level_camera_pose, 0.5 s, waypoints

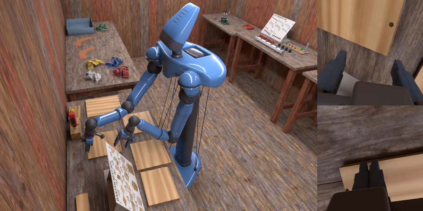R -484 1246 1153, -25 97 -8, -30 0 95, 6. L -249 1219 1169, -45 88 -15, 84 47 27, 75. Base. Camera 1300, 1 60 80, 100 -2 0
R379811538475597492470500595006 L438805542455588485584547527075 B500500500

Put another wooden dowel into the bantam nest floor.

R379813538475597492469500595000 B500499500
